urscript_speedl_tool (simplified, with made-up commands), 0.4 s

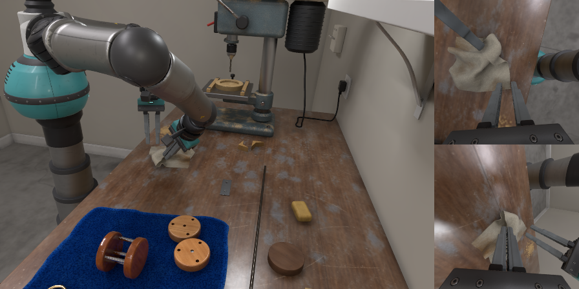R -130 434 759, -47 78 42, -58 -63 51, 2. L -193 435 853, 1 98 -20, -99 -1 -10, 20. Camera 466, 2 46 89, 100 -4 0

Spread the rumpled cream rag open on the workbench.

right: speedl(in_tool([-0.001, 0.003, -0.031, 0.00, 0.00, 0.00]), a=5)
right: rq_move(254)
left: speedl(in_tool([0.000, 0.000, 0.000, 0.00, 0.00, 0.00]), a=5)
left: rq_move(193)
